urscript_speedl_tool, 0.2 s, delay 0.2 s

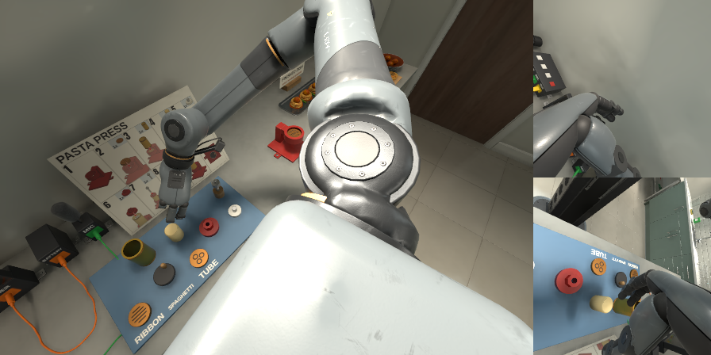R -242 513 285, -48 86 20, 5 25 -97, 69, tips 16 4 124, 27 89 125, 6 90 125, -13 40 67. L -509 184 -68, 7 -4 100, 93 -36 -8, 96, tips 17 13 122, 29 -106 123, 6 -107 125, -18 -107 121. Base. Head -56 55. Camera 679, 0 82 57, 100 0 0

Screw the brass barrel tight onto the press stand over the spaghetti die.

speedl(in_tool([-0.149, 0.146, 0.068, -0.31, 0.62, 0.12]), a=5) # right
rq_move(70) # right
set_thumb([0.000, 0.000, 0.000]) # right
set_index([0.000, 0.000, 0.000]) # right
set_middle([0.000, 0.000, 0.000]) # right
set_ring([0.000, 0.000, 0.000]) # right
speedl(in_tool([0.000, 0.000, 0.000, 0.00, 0.00, 0.00]), a=5) # left
rq_move(0) # left
set_thumb([0.000, 0.000, 0.000]) # left
set_index([0.000, 0.000, 0.000]) # left
set_middle([0.000, 0.000, 0.000]) # left
set_ring([0.000, 0.000, 0.000]) # left
set_base([0.000, 0.000, 0.00])
set_head([0.00, 0.00])
